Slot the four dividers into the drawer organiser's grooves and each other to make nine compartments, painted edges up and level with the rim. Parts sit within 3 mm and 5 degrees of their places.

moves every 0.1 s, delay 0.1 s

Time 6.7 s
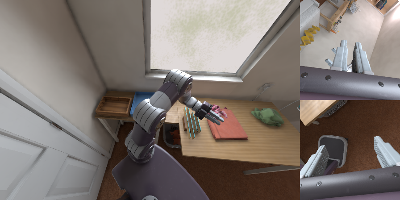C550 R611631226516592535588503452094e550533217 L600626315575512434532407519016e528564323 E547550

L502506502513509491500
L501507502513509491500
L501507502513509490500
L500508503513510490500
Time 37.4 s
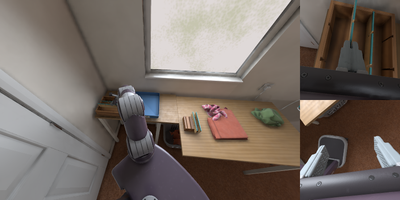C550 R611630225516592535588503452094e551533217 L410689391426567505507501600003e470602342 E547550

L501514499
L501508499
L501503499
hold
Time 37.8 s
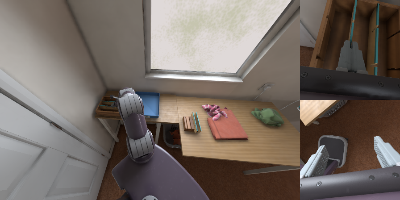C550 R612630225516592535588503452094e551533216 L410695391426567505507501600003e470606343 E547550

hold
L500499499500500500514
L500499499500500500513
hold
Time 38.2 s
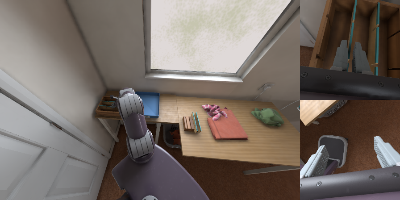C550 R611630225516592535588503452094e551533216 L410695390426568505507501600016e470606343 E547550

hold
L501492499
L501479499
L510473503500502500500
L525476509500506500500
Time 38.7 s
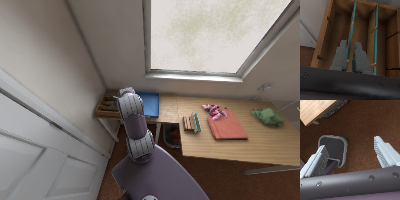C550 R612630225516592535588503452094e551533216 L410690391426567505508501600016e471600342 E547550

L540483513500509501500
L550489516500511501500
L554493516500513500500
L556495514500513500500
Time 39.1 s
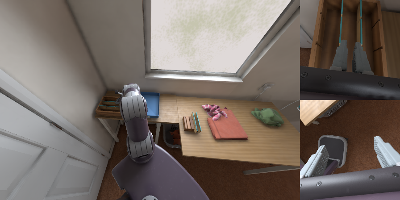C550 R611630225516592535588503452094e550533217 L427683397427567516522501598016e481594341 E547550

L557496512500513500500
L558497510500513500500
L559497508500513500500
L558498505500513500500
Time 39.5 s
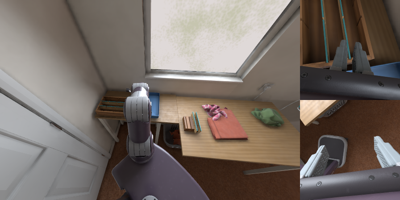C550 R611630225516592535588503452094e550533217 L448682402430566528538501593016e490592340 E547550

L559497504500513500500
L558497501500512500500e526497490
L559497499500513500500e525497488
L558497497500513500500e524497488
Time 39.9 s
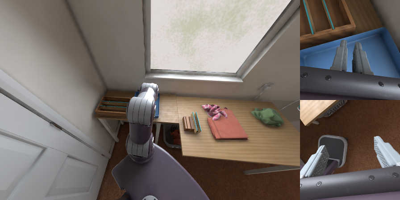C550 R611630225516592535588503452094e550533217 L473681404436566540554501584016e502590336 E547550

L558497495500513500500e524497489
L558497493500513500500e523497488
L558497491500513500500e523498486
L558498489500513499500
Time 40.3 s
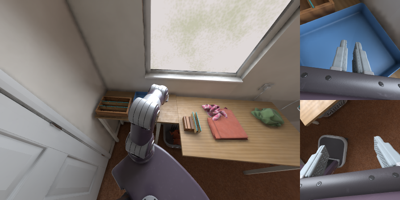C550 R611630226516592535588503452094e550533217 L497680403445565552569501572016e512589331 E547550

L558497487501513499500
L557497485501513500500
L556497483500513500500
L555497481500513500500
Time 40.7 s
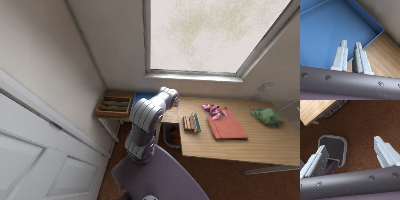C550 R611630226516592535588503452094e550533217 L521679398455564562581501558016e522588325 E547550

L555497479500513500500
L554498477500513499500
L553497475500513499500
L552497473500514500500
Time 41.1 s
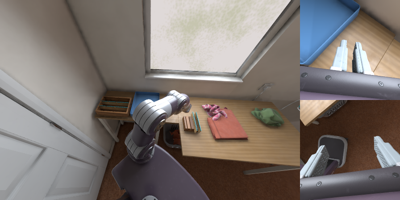C550 R611630226516592535588503452094e550533217 L547677388469564570592501540016e532588317 E547550

L551497471500514500500
L550497469501514499500
L549497467501514499500
Re500499500 L548498465500514500500e512504479
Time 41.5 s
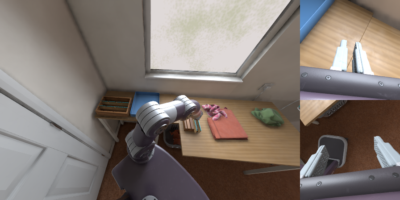C550 R611630226516592535588503452094e550533217 L566676378481563575597501524016e537588310 E547550

L547499463500514500500
L545501462500514500500
L539504465500513500500
L530507471500510499500
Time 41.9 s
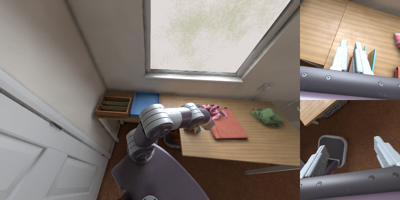C550 R611631226516592535588503452094e550533217 L588676361498563578600501502016e544591300 E547550

L519507481500507499500
L509504491
hold
hold
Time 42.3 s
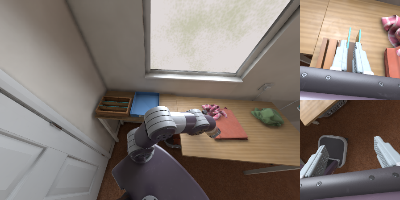C550 R611631226516592535588503452094e550533217 L595679355505562578600501494016e546593297 E547550

hold
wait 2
L498500501
hold
hold
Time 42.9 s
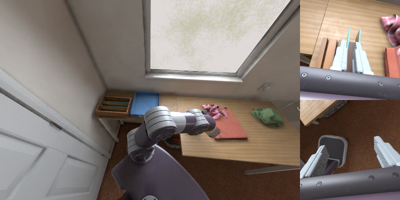C550 R611631226516592535588503452094e550533217 L595679355505562578600500493016e546593297 E547550

L498499500
hold
L499500500
L498507499
L498515499
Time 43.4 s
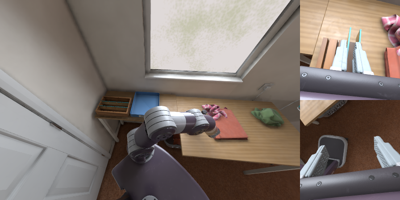C550 R611631226516592535588503452094e550533217 L595680355505562578600501493016e546593298 E547550

L498520500
L499520500
L499515500
L499508499
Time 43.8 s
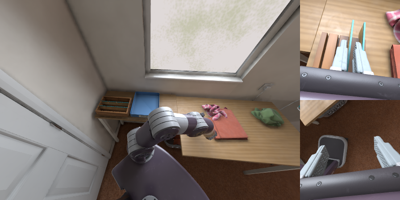C550 R611631226516592535588503452094e550533217 L594688355505562578600501494016e548598298 E547550

hold
L499500500
L499499500500500500484
hold
